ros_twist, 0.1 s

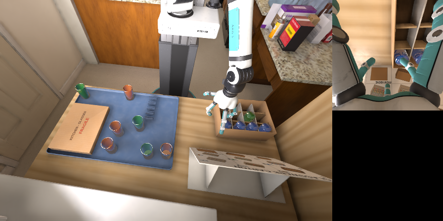R 536 260 926, 0 0 -100, 80 60 0, 158, tips 0 -118 127, 111 -36 129, 25 35 147, -69 95 129, -41 -13 147. Base. Camera 986 47 1552, -56 -6 -83, -14 99 2

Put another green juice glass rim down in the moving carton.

twist: {linear: {x: 0.059, y: -0.256, z: 0.010}, angular: {x: -0.01, y: 0.03, z: -1.19}}
gripper: {position: 0.158}
thumb: {thumb_x: 0.000, thumb_y: 0.000, thumb_z: 0.000}
index: {index_x: 0.000, index_y: 0.000, index_z: 0.000}
middle: {middle_x: 0.000, middle_y: 0.000, middle_z: 0.000}
ring: {ring_x: 0.000, ring_y: 0.000, ring_z: 0.000}
little: {little_x: 0.000, little_y: 0.000, little_z: 0.000}
cmd_vel: {linear: {x: 0.000, y: 0.000}, angular: {z: 0.00}}
